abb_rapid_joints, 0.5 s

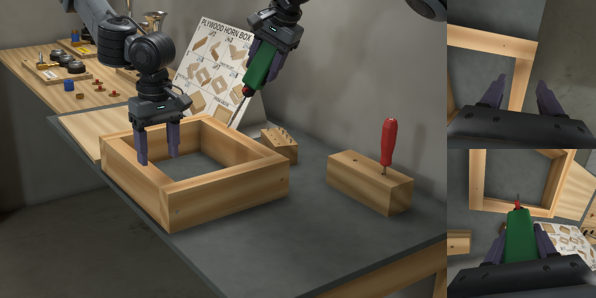R joints 43 23 -76 113 -73 -35 145, 284 45 272, -3 40 -92, -25 89 39, 46. L joints 5 32 -108 116 39 -82 147, 10 64 141, 1 0 -100, -99 16 -1, 58. Torso joints 762. Base. Camera -596 -820 612, 61 69 -40, 75 -66 0
T_ROB_R: MoveAbsJ [43.0,23.2,-76.2,112.6,-72.7,-35.3,145.4], vmax, fine, tool0;
T_ROB_R: g_MoveTo 46.0;
T_ROB_L: MoveAbsJ [5.1,32.2,-108.2,116.1,39.1,-82.1,147.5], vmax, fine, tool0;
T_ROB_L: g_MoveTo 58.2;
Set_torso [761.5];
Set_base [0.0,0.0,0.0];

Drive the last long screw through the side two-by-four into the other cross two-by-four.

T_ROB_R: MoveAbsJ [57.9,4.6,-86.1,89.4,-69.2,-37.1,125.2], vmax, fine, tool0;
T_ROB_R: g_MoveTo 36.5;
T_ROB_L: MoveAbsJ [4.9,32.3,-108.0,116.1,39.0,-82.1,147.3], vmax, fine, tool0;
